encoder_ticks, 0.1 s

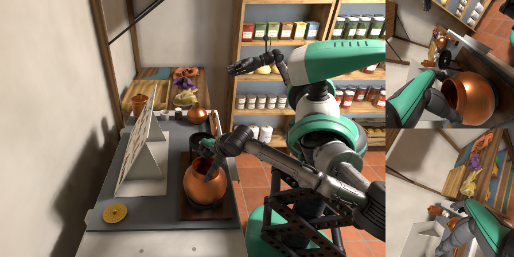R joints 4 48 54 141 -99 77 -70, 430 -307 1136, 58 80 -11, 71 -57 -40, 96, tips 15 -12 123, 21 106 124, 4 106 125, -13 107 122, -28 104 102. L joints 73 115 -45 129 127 -56 -64, 404 336 1019, 40 16 -90, -33 94 2, 86, tips 14 4 125, 24 -97 126, 6 -96 126, -10 -43 55, -22 -41 51. Torso joints 179. Base. Camera 261 910 1564, 26 -79 -55, -95 -31 0
2090,2599,2667,3653,926,2920,1252,96,15,-12,123,21,106,124,4,106,125,-13,107,122,-28,104,102,2875,3353,1537,3519,3493,1411,1325,86,14,4,125,24,-97,126,6,-96,126,-10,-43,55,-22,-41,51,179,0,0,2048

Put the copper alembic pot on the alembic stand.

2090,2599,2668,3653,926,2920,1252,96,15,-12,123,21,106,124,4,106,125,-13,107,122,-28,104,102,2875,3352,1537,3519,3492,1411,1326,71,15,-28,127,22,-77,127,6,-76,124,-10,-44,55,-22,-41,51,179,0,0,2048
